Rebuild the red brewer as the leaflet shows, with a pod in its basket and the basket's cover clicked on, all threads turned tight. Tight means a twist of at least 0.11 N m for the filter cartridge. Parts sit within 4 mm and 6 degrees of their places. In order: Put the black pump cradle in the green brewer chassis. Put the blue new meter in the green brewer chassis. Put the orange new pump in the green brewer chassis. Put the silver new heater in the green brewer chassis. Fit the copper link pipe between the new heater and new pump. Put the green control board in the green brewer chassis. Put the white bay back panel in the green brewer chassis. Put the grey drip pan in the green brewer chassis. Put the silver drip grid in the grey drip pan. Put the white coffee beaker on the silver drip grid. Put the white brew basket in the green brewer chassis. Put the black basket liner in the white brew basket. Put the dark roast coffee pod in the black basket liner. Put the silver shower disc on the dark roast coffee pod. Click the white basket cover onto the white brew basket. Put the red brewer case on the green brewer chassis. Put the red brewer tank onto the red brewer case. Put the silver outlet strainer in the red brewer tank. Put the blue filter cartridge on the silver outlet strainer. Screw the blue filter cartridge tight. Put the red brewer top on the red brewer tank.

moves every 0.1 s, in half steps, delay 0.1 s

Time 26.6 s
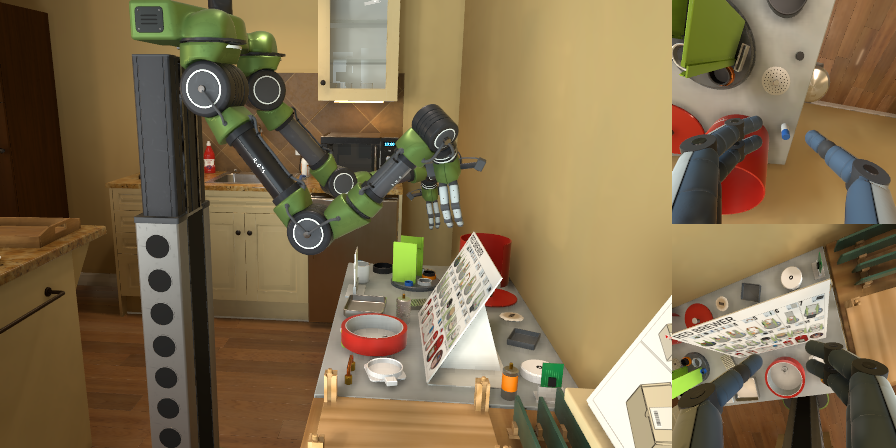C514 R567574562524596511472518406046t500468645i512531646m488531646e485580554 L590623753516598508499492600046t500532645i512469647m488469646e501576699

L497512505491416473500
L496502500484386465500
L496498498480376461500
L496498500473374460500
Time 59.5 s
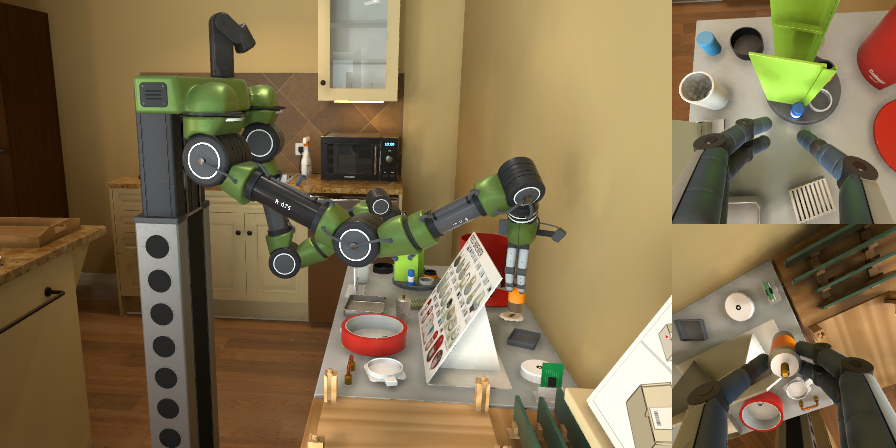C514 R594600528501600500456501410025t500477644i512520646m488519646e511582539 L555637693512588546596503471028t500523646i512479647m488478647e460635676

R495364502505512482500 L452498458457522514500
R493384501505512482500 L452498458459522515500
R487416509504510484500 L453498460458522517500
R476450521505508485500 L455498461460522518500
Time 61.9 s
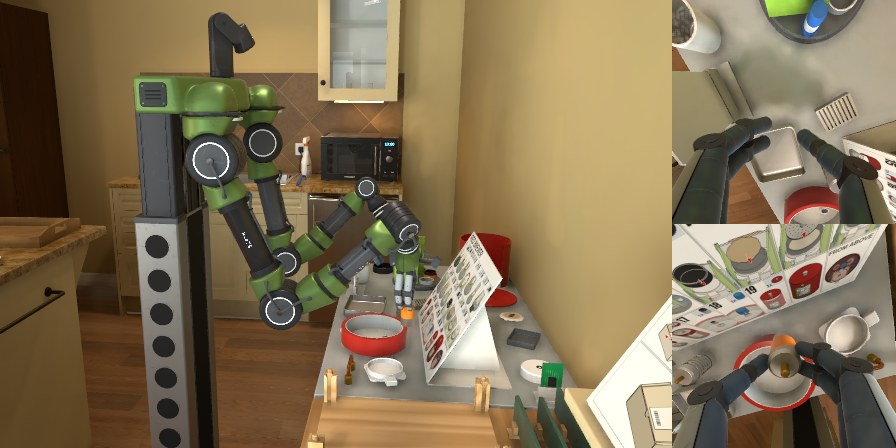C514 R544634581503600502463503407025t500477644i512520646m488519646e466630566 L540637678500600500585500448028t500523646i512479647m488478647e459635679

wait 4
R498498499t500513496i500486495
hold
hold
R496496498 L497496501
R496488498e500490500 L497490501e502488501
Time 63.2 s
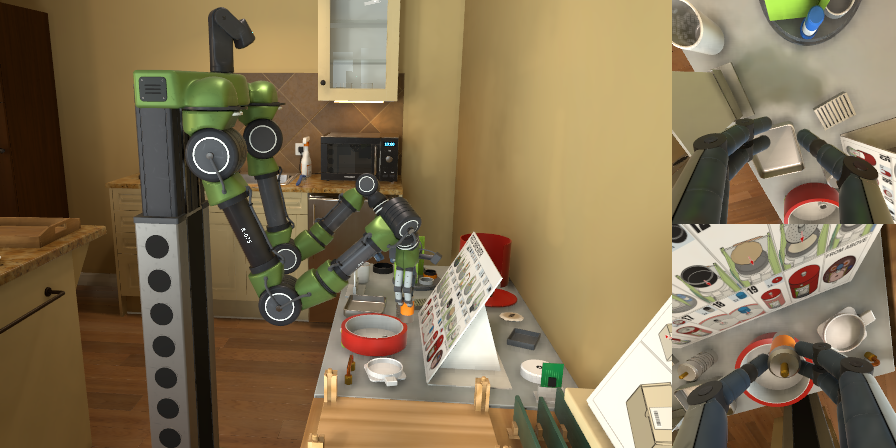C514 R544631581503600502463503407025t500477644i512520646m488519646e466627566 L540633678500600500585500448028t500523646i512479647m488478647e459633679

R497432501e509442500 L497432501e513444502
R498434499e507444499 L497436501e511444501
R498438499e506444501 L497442501e506446501
R498442499e504446500 L498444499e504446500
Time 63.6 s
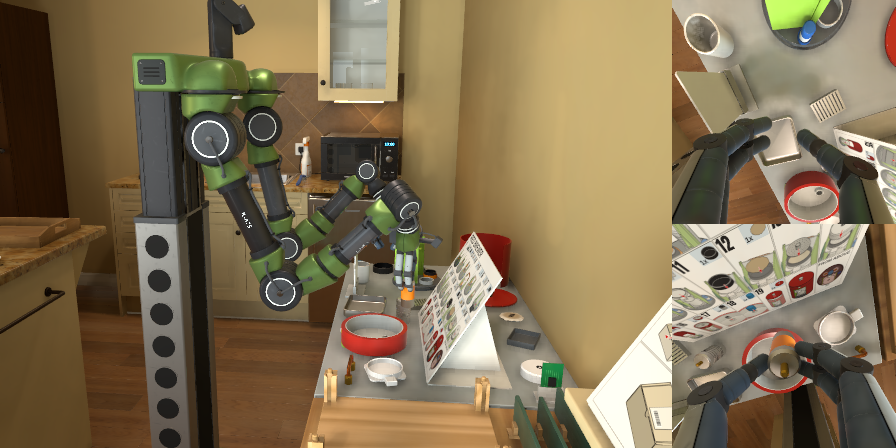C514 R544619581502600502463503407025t500477644i512520646m488519646e467616566 L540621678500600500585500448028t500523646i512479647m488478647e460621679

R498446499e502446501 L498446499e503446499
R497444501e502446501 L498446499e503446499
R497446501e500446500 L498448499e500446500
R497444501e502446501 L498446499e502446501
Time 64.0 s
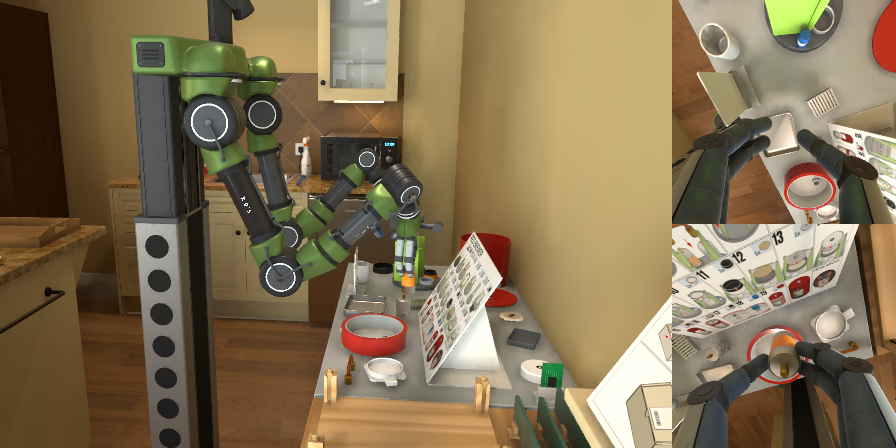C514 R544610581502600502463503407025t500477644i512520646m488519646e467607566 L540612678500600500585500448028t500523646i512479647m488478647e460613679

R498444499e503446499 L497444501e504446500
R498446499e503446499 L497446501e503446499
R498444499e502446501 L497446501e502446501
R498444499e502446501 L498446499e502446501
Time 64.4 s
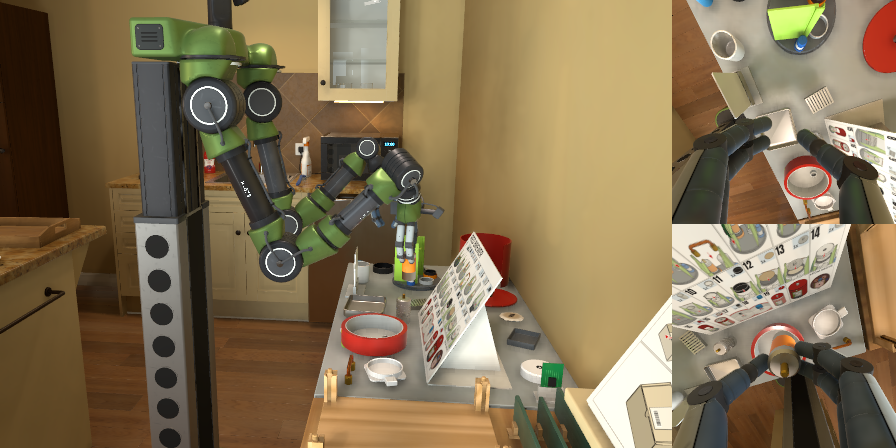C514 R544601581502600502463503407025t500477644i512520646m488519646e467598566 L540604678500600500585500448028t500523646i512479647m488478647e460604679

R497444501e502446501 L496446498e502446501
R497444501e502446501 L496446498e503446499
R497446501e502446501 L496446500e503446499
R498444499e502446501 L497446501e503446499
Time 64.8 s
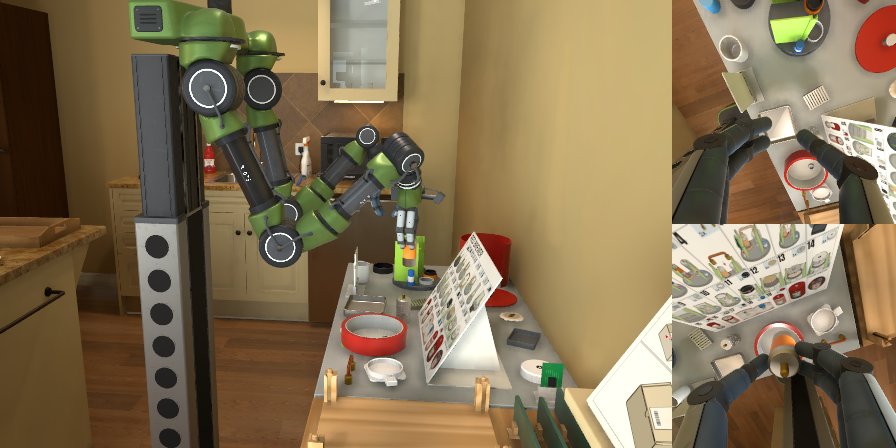C514 R544594581503600502463503407025t500477644i512520646m488519646e467591566 L540596678500600500585500448028t500523646i512479647m488478647e460597679

R498446499e500446500 L497446501e502446501
R498448499e500446500 L498450499e500446500
R496456498e496448500 L498456499e496448500
R496466500e496458500 L498468499e494456499
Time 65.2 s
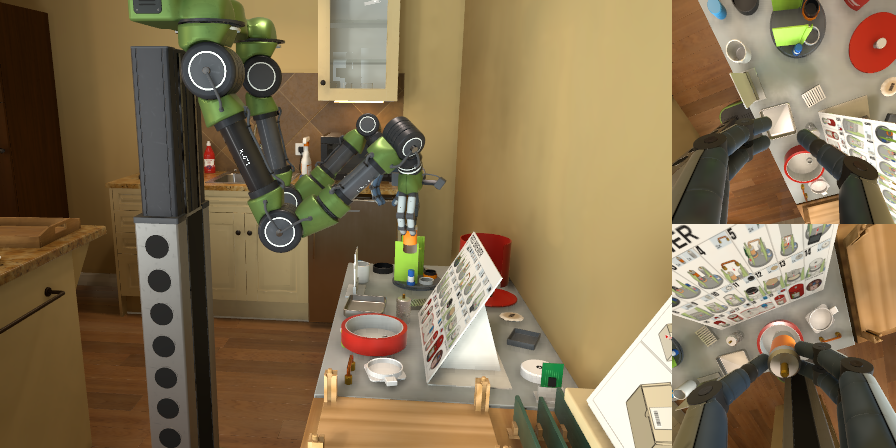C514 R544585581503600502463503407025t500477644i512520646m488519646e467582566 L540587678500600500585500448028t500523646i512479647m488478647e460588679

R496478500 Le496472498
L496492500
hold
R498496499
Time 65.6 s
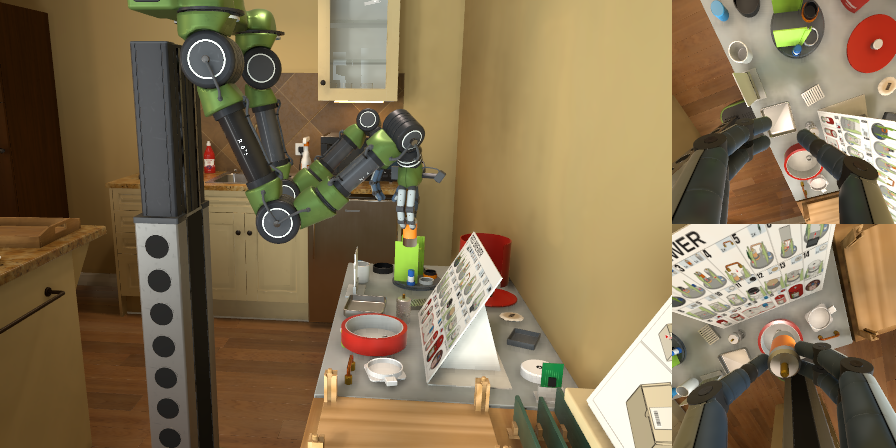C514 R544582581503600502463503407025t500477644i512520646m488519646e466577566 L540584678500600500585500448028t500523646i512479647m488478647e458583679

hold
hold
hold
B500501500
B500507500
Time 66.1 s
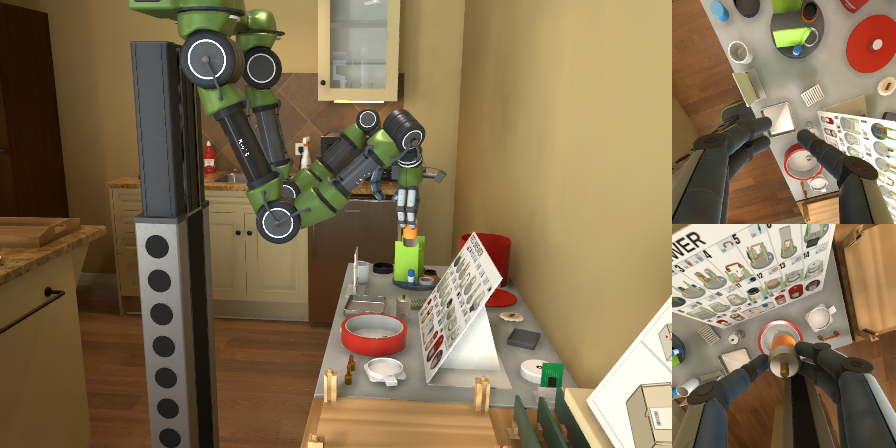C514 R544582581502600502463503407025t500477644i512520646m488519646e466577566 L540584678500600500585500448028t500523646i512479647m488478647e458583679

B500515500
B500524500
R499496511 B500533500
L499500511 B500542500
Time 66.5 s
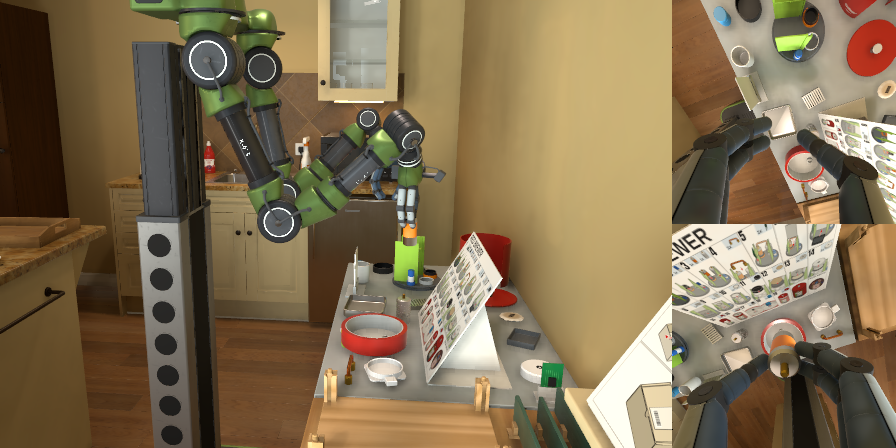C514 R544582585503600503463503407025t500477644i512520646m488519646e466577572 L541584682500600500585500448028t500523646i512479647m488478647e459583685

B500549500
B500554501
B500559501
B501562500
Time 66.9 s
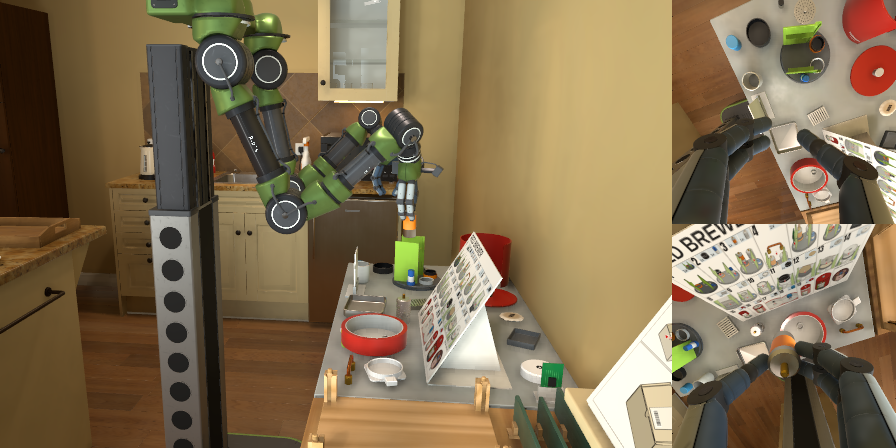C514 R547582607503600502463503407025t500477644i512520646m488519646e469577592 L543584704500600500585500448028t500523646i512479647m488478647e461583705

B501565500
B500566500
B500566500
B500565500
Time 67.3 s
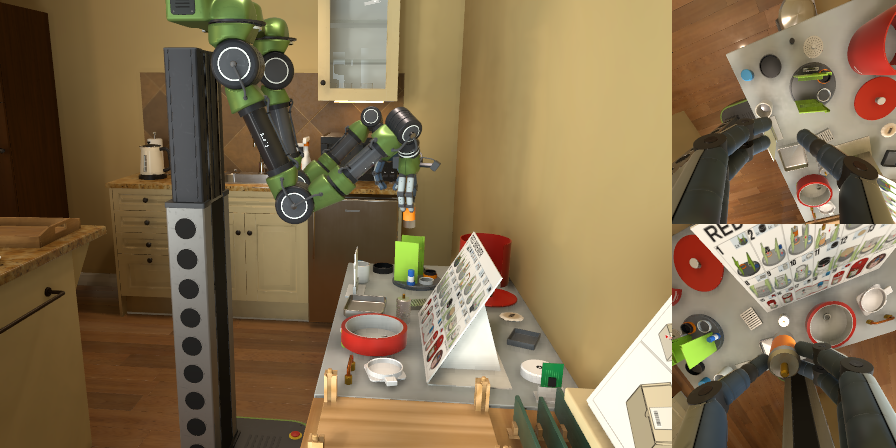C514 R551582637502600502463503407025t500477644i512520646m488519646e473577626 L547584734500600500585500448028t500523646i512479647m488478647e465583739

B500563501
B500559501
B500553500
B500546500
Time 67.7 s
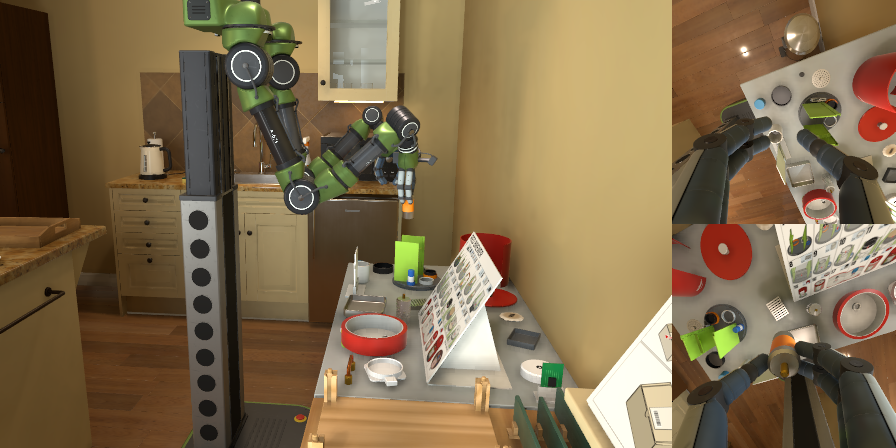C514 R553582661502600502463503407025t500477644i512520646m488519646e475577645 L549584758500600500585500448028t500523646i512479647m488478647e468583758

B500539500
B501532500
B500524500
B500514500
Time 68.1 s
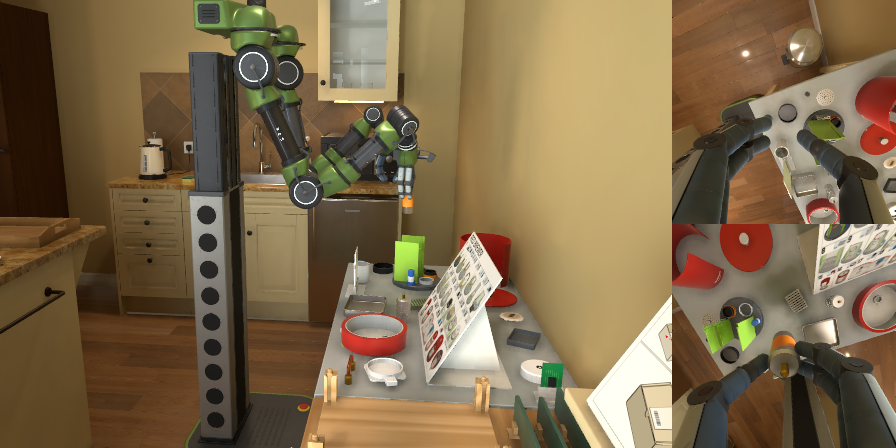C514 R556582678502600502463503407025t500477644i512520646m488519646e477577663 L552584775500600500585500448028t500523646i512479647m488478647e470583776

hold
hold
hold
hold
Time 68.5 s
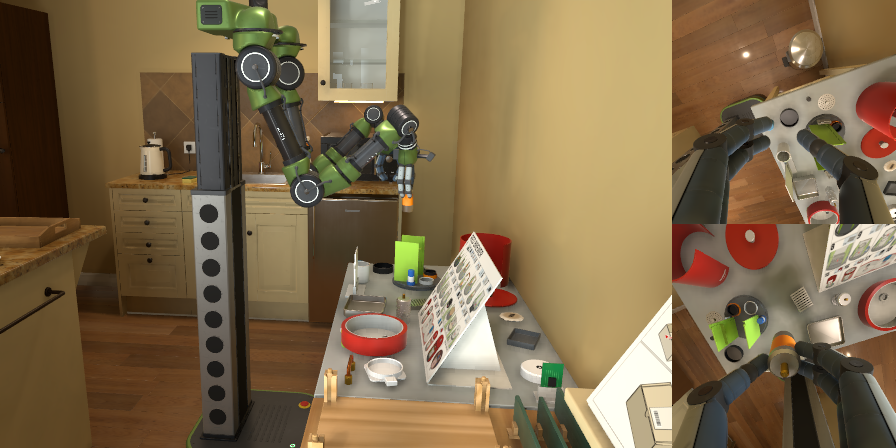C514 R556582682502600502463503407025t500477644i512520646m488519646e478577666 L552584779500600500585500448028t500523646i512479647m488478647e470583779

hold
hold
R505488516
R515484528
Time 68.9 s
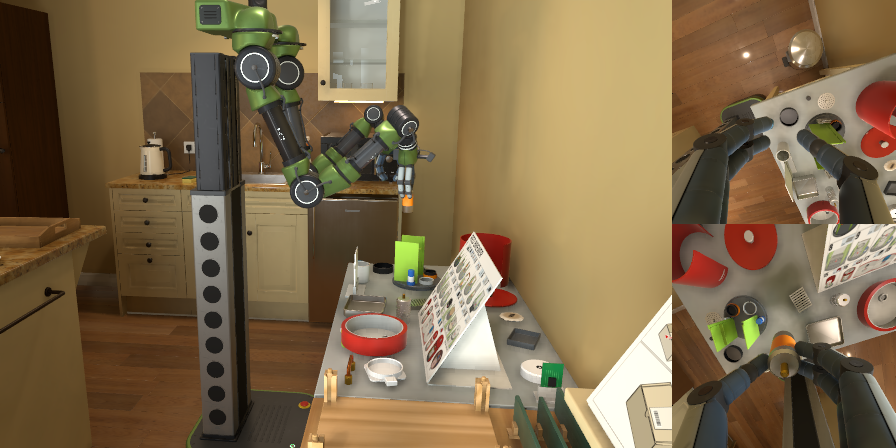C514 R556582681502600502463503407025t500477644i512520646m488519646e478577666 L552584778500600500585500448028t500523646i512479647m488478647e470583779

R535496551
R549518572499500502500
R556550584
R558574590
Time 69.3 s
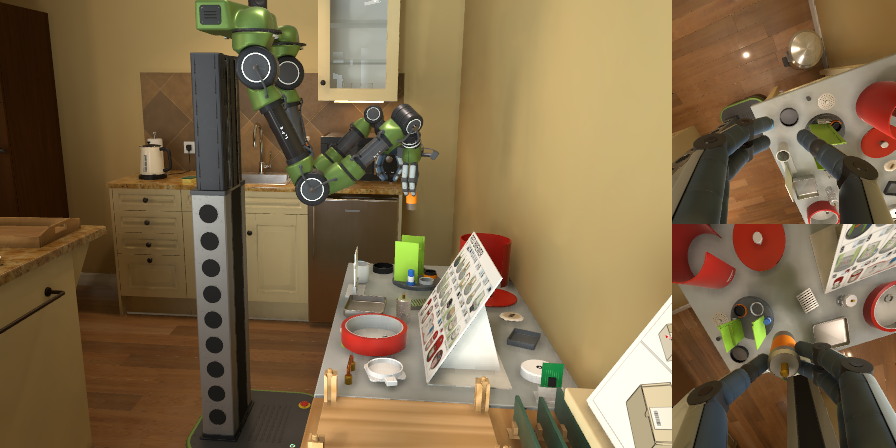C514 R561582688502600502463503407025t500477644i512520646m488519646e482575669 L552584778500600500585500448028t500523646i512479647m488478647e470583779

R556590589498500499500
R555596586498500499500
R554598583
R554600583500498500500
